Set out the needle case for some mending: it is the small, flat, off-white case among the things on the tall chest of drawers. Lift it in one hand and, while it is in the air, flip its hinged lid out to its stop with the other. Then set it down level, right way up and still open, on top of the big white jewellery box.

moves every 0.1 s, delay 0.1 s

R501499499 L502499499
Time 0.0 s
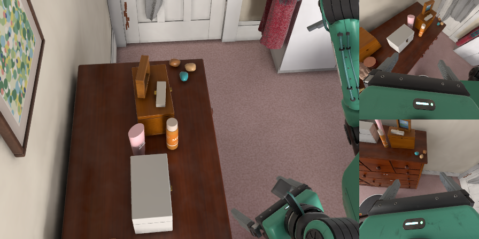C553 R606703510420560499480474594110e600636441 L543684340464568564582490556110e560704232

R496499497
R489500495500500500492
R477501491
R464502487500500500489
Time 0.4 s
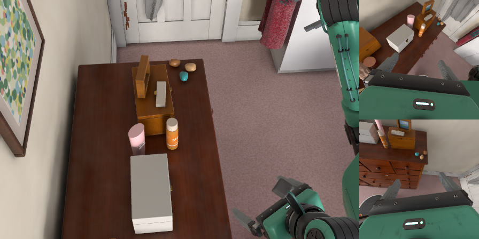C553 R600704509420560499480474594102e597637437 L544684340464568564582490556110e560704232

R455502484500501499500 L500500498
R450503483500501499493
R449503483
R450503483499500500494
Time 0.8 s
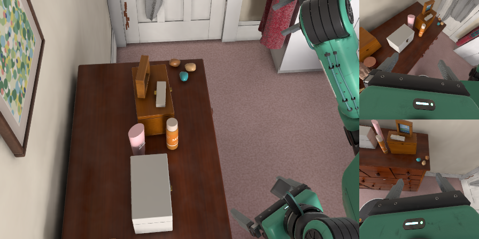C553 R579705502421561500480474594089e584640424 L543684340464568564582490556110e560704232

R450503484
R449503484499501500494
R449503483
R448503483500500500493
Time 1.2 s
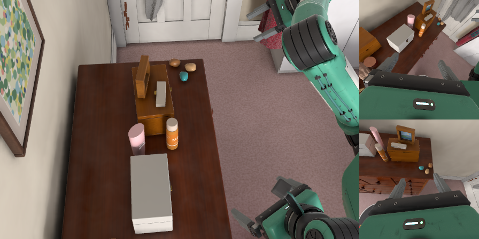C553 R557707494421561500481476595077e574647410 L543684340464568564582490556110e560704232

R449503483500500500500e483516469
R449503484500501500494e485516470
R450502484500501500500e486517472
R449503484500500499493e486519474
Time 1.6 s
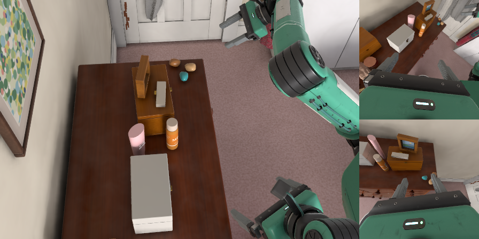C553 R534709487421562500481476595064e568654398 L543684339464568564582490556110e560704232

R449504483500500499500e487520477
R450505483499501499494e487520478
R454509480498503498500e488520478
R459515476496505496493e489522476
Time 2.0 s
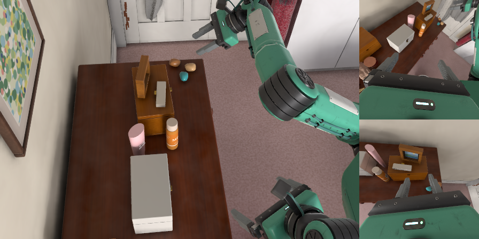C553 R512712479423564500482478596051e563662388 L543684340464568564582490556110e560704232

R469522473494507493500e491522474
R478528471492508490500e493522474
R488523477494507492500e500508483
R496510489497503496500e511486498
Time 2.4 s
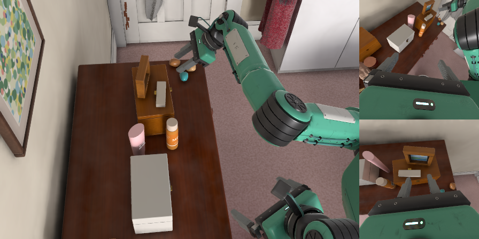C553 R501723467432573502491489599044e561668378 L543684339465568564582490556110e560704232

Re518471510
R503498502e520468515
R502499501e521470517
Re522471519
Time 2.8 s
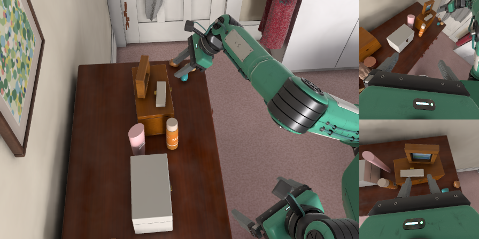C553 R501723467432573501491490599044e570655383 L544684340464568564582490556110e560704232

Re522472521
R501500499500500499495e521475521
R501510490497503496500e510489508
R501522479493507492500e496507490
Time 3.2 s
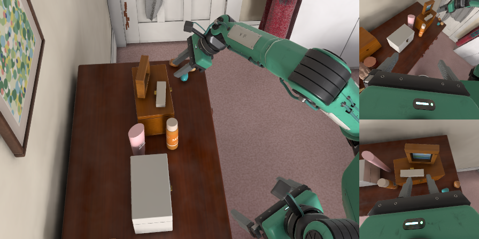C553 R501726464435576501493493600039e578645390 L544684340464568564582490556110e560704232

R501525477493508490500e488514483
R501519482495506492500
R502510491497503496500
R503503498
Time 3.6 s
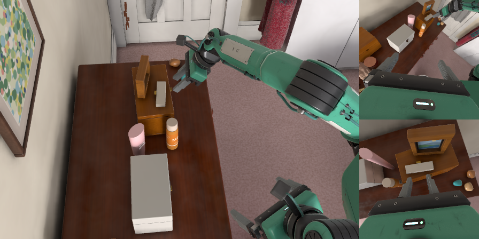C553 R501733458443582500500499600039e575649384 L543684339465568564582490556110e560704232

hold
hold
hold
hold
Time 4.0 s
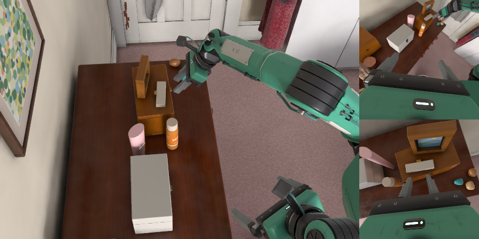C553 R502733458442582500500500600039e575649384 L543684340464568564582490556110e560704232

R501499499
hold
hold
hold
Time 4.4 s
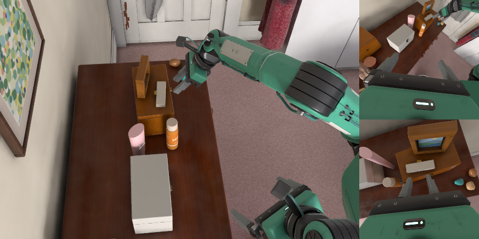C553 R501733458442582500500500600039e575649384 L543684339464568564582490556110e560704232

hold
R501499500
R498500500
R492501501
R483503502500500500497
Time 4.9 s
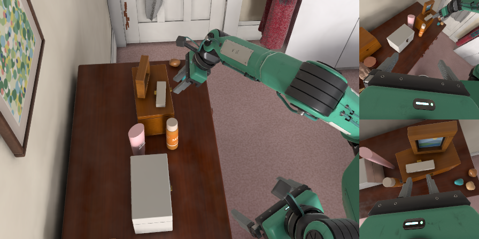C553 R501733458443582500500500600039e574650385 L543684339464568564582490556110e560704232

R475505502
R470507502500500500497
R469508502
R474509502
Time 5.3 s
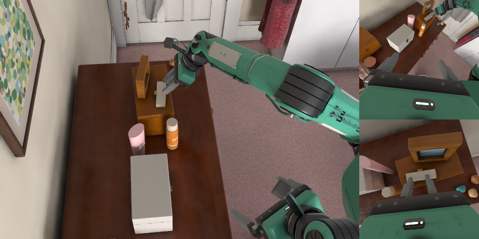C553 R489736458443582500500500600034e568656387 L543684339464568564582490556110e560704232

R485510502
R494510501500500501495
R499509500
R501507499
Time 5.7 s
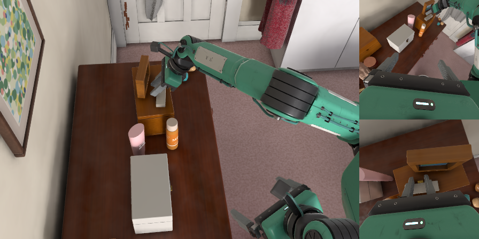C553 R482740459443582500500500600029e564659389 L543684339464568564582490556110e560704232

R501503500
hold
hold
R502499500500500500496
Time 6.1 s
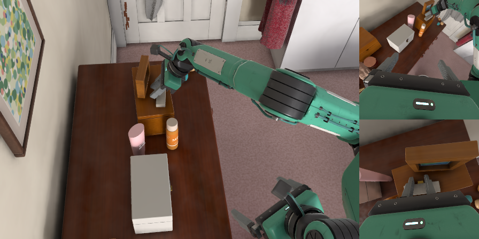C553 R482742459443582500500500600029e564660389 L543684339464568564582490556110e560704232

hold
L502499500
R501499500
R501499500500500500476
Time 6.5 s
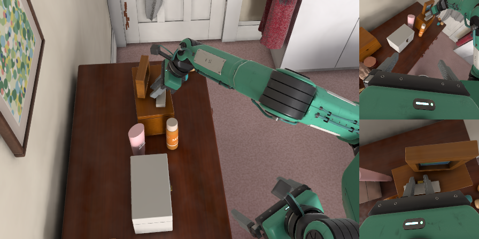C553 R482742459443582500500500600016e564660389 L543684339464568564582490556110e560704232

hold
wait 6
R502499501
hold
hold
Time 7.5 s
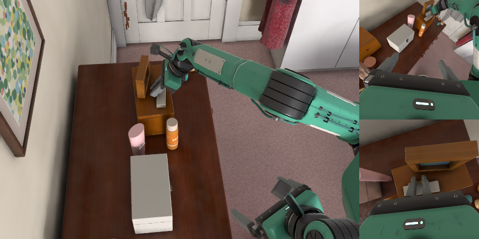C553 R483742459443582500500500600014e564660389 L543684339464568564582490556110e560704232

R502499500
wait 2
R504492500e503497501 L498502504502502501500
R507484500 L494505510504504501500
R511472497500499500500 L488509517506506501500
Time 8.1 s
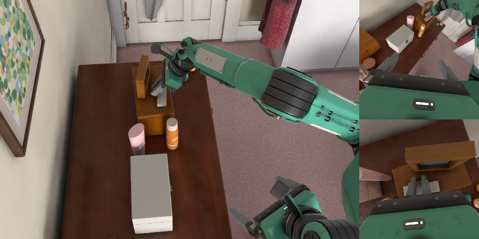C553 R484739459443582500500500600014e566658389 L542685341466566567584489553110e559707233

R513464492500496500500 L482512522508509502500
R513463483500491500500 L478516525510511503500
R511470474500485500500 L478517527511511503500
R508479468499482500500 L477517528511511503500
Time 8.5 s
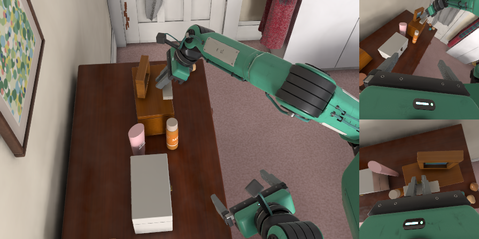C553 R489725452443582493487499599015e573651385 L532692351475555580591486539110e555721238

R505488466499481500500 L477516528511512503500
R504493467500480500500e508492500 L477516528511512503500
R504494467500480500500e507493501 L478517528511511503500
R504495467499481500500e505495501 L478516527511511503500
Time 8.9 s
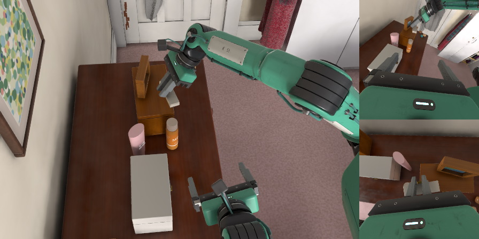C553 R490721438447582477460500592014e578647384 L522699363487541590597486520110e552736247

R504494466499481500500 L478516527511511503500
R504494467500481500500 L478516527511511503500
R505494467500480500500 L478517527511512503500
R505494467499480500500 L478516526511512503500
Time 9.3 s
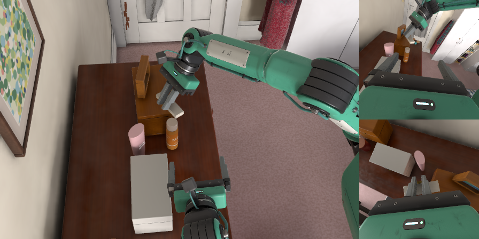C553 R492719424456582464436500577014e581645383 L512707374502526597599489501110e551749260

R505494467499480500500 L478516526511511503500
R505494468500481500500 L478516526511511503500
R505494467500481500500 L478516525510511503500
R505494467500481500500e500500503 L479516524510511503500
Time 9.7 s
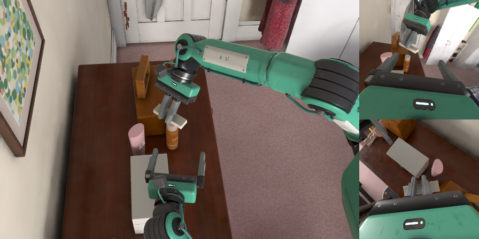C553 R494717408470582451415500552014e582645381 L500715387521509597598495480110e550756278

R505495468500481500500e501498507 L481514522510510502500
R505494472499483500500 L486511518508508502500
R504495478499487500500 L492507512505505502500
R503497486500492500500 L496503505503502501500
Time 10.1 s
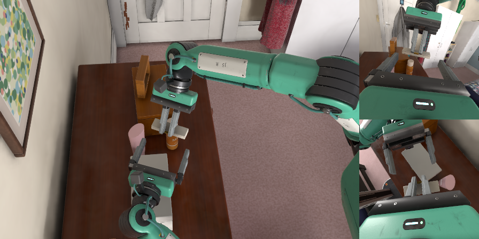C553 R495716398482582446405500532014e583644382 L494720394531500595595500469110e550754293

hold
R502498498
L502499499
hold
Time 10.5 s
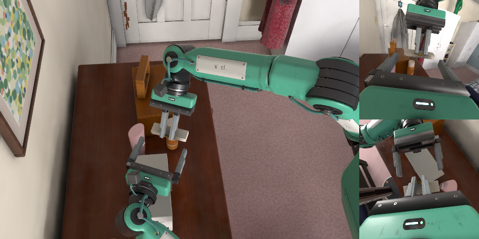C553 R496715397482582446405500531014e583644382 L494720394531500595595500469110e550754294

hold
L502498499
hold
R502499499
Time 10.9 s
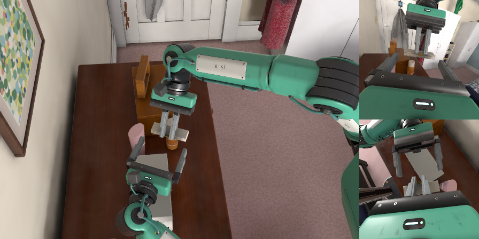C553 R495715397482582446405500531014e583644382 L494720394531500595595500469110e550754294

hold
hold
L505501505499500500500
L508504511
L511505516498500500500
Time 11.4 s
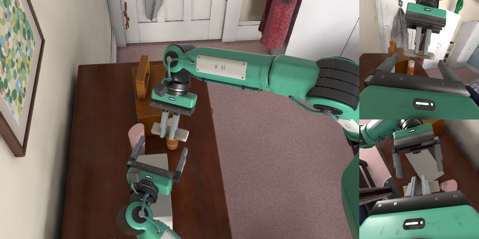C553 R496715397482582446405500531014e583644382 L495721396531501595595500469110e550754295

L511505519
L510503519499499499500
L509501518
L507499514500500500500
